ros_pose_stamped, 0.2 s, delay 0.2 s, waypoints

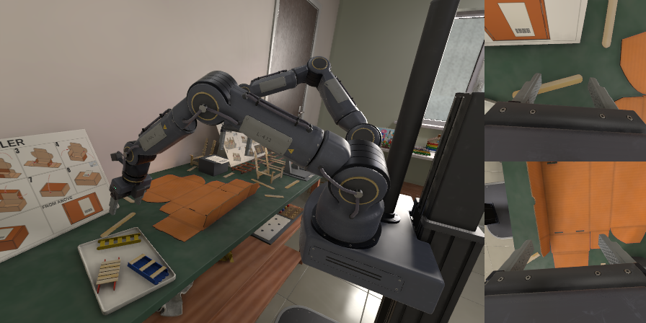R 517 -85 209, 0 17 -99, 100 -1 0, 110. L 710 274 49, 40 -3 -91, -8 -100 0, 78. Base. Camera 66 736 461, 42 -85 -30, -88 -47 9
right_pose: {position: {x: 0.5167, y: -0.0855, z: 0.2086}, orientation: {x: -0.709, y: -0.700, z: -0.059, w: 0.060}}
right_gripper: {position: 0.1100}
left_pose: {position: {x: 0.7096, y: 0.2736, z: 0.0493}, orientation: {x: 0.978, y: -0.038, z: 0.206, w: 0.007}}
left_gripper: {position: 0.0784}
base: {forward: 0.0000, left: 0.0000, turn_left: 0.000}

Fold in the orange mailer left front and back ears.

right_pose: {position: {x: 0.5168, y: -0.0855, z: 0.2084}, orientation: {x: -0.709, y: -0.700, z: -0.059, w: 0.060}}
left_pose: {position: {x: 0.7758, y: 0.2033, z: 0.0418}, orientation: {x: 0.953, y: -0.008, z: 0.304, w: 0.001}}
left_gripper: {position: 0.0168}
